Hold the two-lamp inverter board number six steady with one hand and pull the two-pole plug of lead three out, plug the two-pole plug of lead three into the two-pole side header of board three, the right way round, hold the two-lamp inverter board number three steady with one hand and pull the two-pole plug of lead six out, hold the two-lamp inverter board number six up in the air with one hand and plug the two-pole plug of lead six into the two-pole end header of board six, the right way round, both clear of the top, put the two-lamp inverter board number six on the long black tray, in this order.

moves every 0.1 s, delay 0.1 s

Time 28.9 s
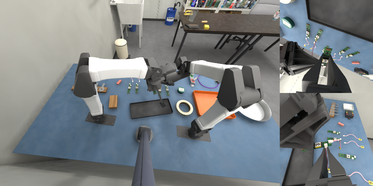C558 R523623349421561498484482597007 L521626337509585552402516489019

hold
hold
R501500502501500499521
hold
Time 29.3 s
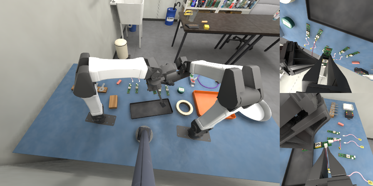C558 R523623349421561498483482597007 L521626337509585552402517489019

hold
hold
R500499500
R501493499500500500500
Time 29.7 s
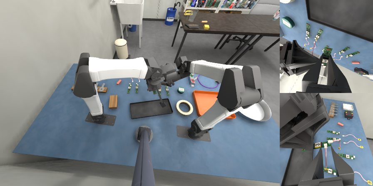C558 R523623349421561498483481597028 L521626337509585552402517489019

R503485498
R504477497500500501500
R505472496
R504476496 L498500501501506501500
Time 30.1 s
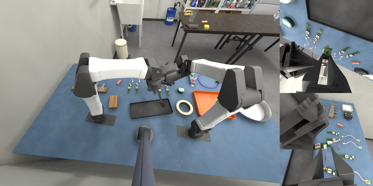C558 R523620349421561499484480597028 L521626337509585552402517489019

R503483495 L496500501501513502500
R502490495497499500500 L492499501503523504500
R502496496497499499500 L490499500504533505500
R502499498498499498500 L489499500506540506500
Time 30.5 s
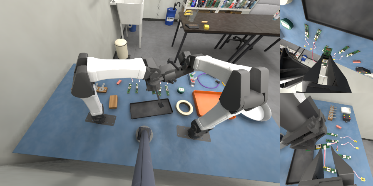C558 R524615349421561499484480597028 L519626337510585552401515496019

R502503499498499497500 L489499502507544507500
R502506499498499497500 L491499504508546508500
R503508499 L492498506508548508500
R502508500 L493497508508548508500
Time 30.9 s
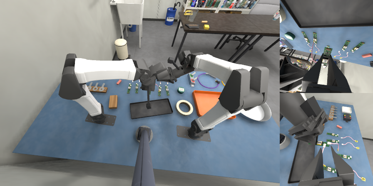C558 R525614349421562498483482597028 L513627337521584550405507529019

R502507501501499498500 L494496510508548508500
R501508501 L495496511508549508500
R501508501 L496496511508549508500
R501508501 L496496511508550509500
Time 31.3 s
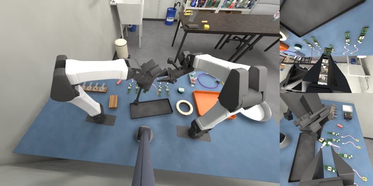C558 R525616349422563497483483597028 L509626340533583544423496564019

R501508502 L495496511507549509500
R501507502 L496497511506547509500
R501507502 L497499510506543508500
L499499507505536507500
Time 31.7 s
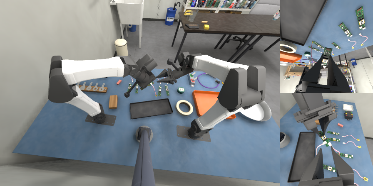C558 R525617349422563497482484597028 L507626344542584534455486588019

L500500504503528506500
R501504501 L500500501502519504500
hold
hold
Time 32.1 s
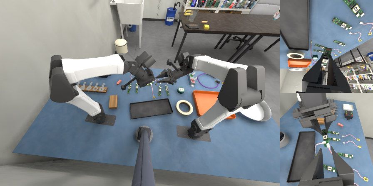C558 R525618349422563497482483597028 L507625346545585526482481596019

hold
hold
hold
hold
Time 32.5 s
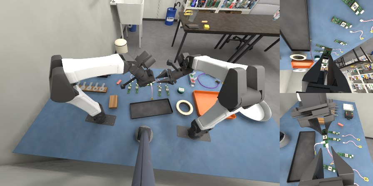C558 R525618349422563497482483597028 L507625346546586524487480597019

hold
hold
hold
hold
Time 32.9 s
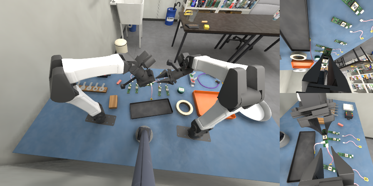C558 R525618349422563497482483597028 L507625346546586524487480597019

hold
hold
R498503501501499500500
R496505500501498502500
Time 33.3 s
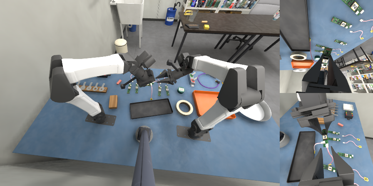C558 R525618349422563497482483597028 L507625346546586524487480597019

R494508501500498502500
R494510502500498502500
R493510503499498503500
R493509503499499502500
